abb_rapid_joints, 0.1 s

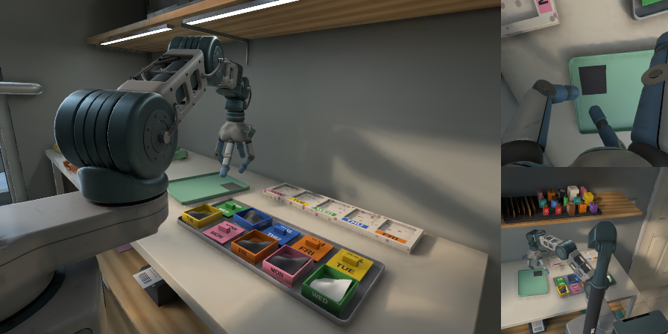R joints 0 -31 56 50 0 73 -92, 675 268 844, 0 0 -100, -54 84 0, 29, tips 0 -24 157, 124 0 138, 0 24 157, -124 0 138. Torso joints 526. Base. Camera 94 -367 1102, 69 66 -28, 70 -71 5
MoveAbsJ [0.0,-30.8,56.4,50.3,0.3,73.4,-92.4], vmax, fine, tool0;
g_MoveTo 29.2;
Set_thumb [0.0,-24.2,157.2];
Set_index [123.9,0.0,138.2];
Set_middle [0.0,24.1,157.3];
Set_ring [-124.3,0.0,137.8];
Set_torso [526.4];
Set_base [0.0,0.0,0.0];

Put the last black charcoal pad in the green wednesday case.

MoveAbsJ [2.9,-34.6,55.1,55.8,0.2,69.2,-92.1], vmax, fine, tool0;
g_MoveTo 54.9;
Set_thumb [0.0,-37.5,157.1];
Set_index [124.5,0.0,138.2];
Set_middle [0.0,36.9,157.2];
Set_ring [-124.4,0.0,138.1];
